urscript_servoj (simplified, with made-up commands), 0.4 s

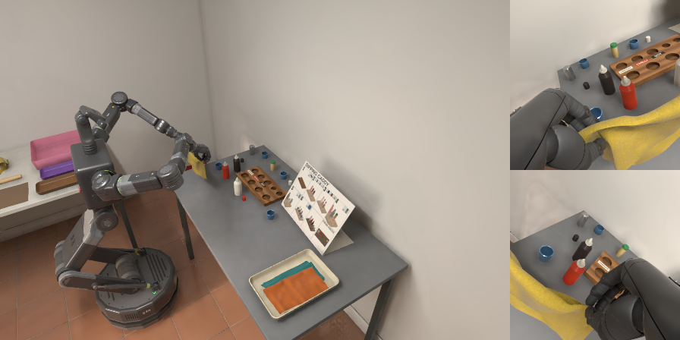R joints 110 37 -98 101 74 -61 59, 546 -81 241, 2 13 -99, 97 24 5, 0, tips 16 45 121, 21 59 124, 4 59 124, -13 56 121, -28 57 109. L joints 127 40 -130 110 65 -35 92, 539 110 202, 8 -34 -94, -100 3 -9, 0, tips 15 -43 123, 21 -56 126, 3 -54 124, -13 -49 122, -28 -51 109. Torso joints 268. Base. Camera 59 -1609 1281, 39 71 -58, 87 -49 -2
right: servoj([1.9281, 0.6528, -1.7031, 1.7709, 1.2993, -1.0625, 1.0340])
right: rq_move(255)
right: set_thumb([0.016, 0.045, 0.121])
right: set_index([0.021, 0.059, 0.124])
right: set_middle([0.004, 0.059, 0.124])
right: set_ring([-0.013, 0.056, 0.121])
right: set_little([-0.028, 0.057, 0.109])
left: servoj([2.2230, 0.6964, -2.2613, 1.9256, 1.1368, -0.6049, 1.6011])
left: rq_move(255)
left: set_thumb([0.015, -0.043, 0.123])
left: set_index([0.021, -0.056, 0.126])
left: set_middle([0.003, -0.054, 0.124])
left: set_ring([-0.013, -0.049, 0.122])
left: set_little([-0.028, -0.051, 0.109])
set_torso([0.268])
set_base([0.000, 0.000, 0.0000])

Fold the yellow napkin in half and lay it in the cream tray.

right: servoj([1.9036, 0.6820, -1.7397, 1.8339, 1.1960, -1.0840, 1.1883])
right: set_thumb([0.016, 0.052, 0.118])
right: set_index([0.020, 0.053, 0.122])
right: set_middle([0.005, 0.057, 0.124])
right: set_ring([-0.013, 0.057, 0.121])
left: servoj([2.2185, 0.6234, -2.1765, 1.8607, 1.3099, -0.7681, 1.3178])
left: set_thumb([0.017, -0.055, 0.118])
left: set_index([0.020, -0.045, 0.122])
left: set_middle([0.004, -0.050, 0.123])
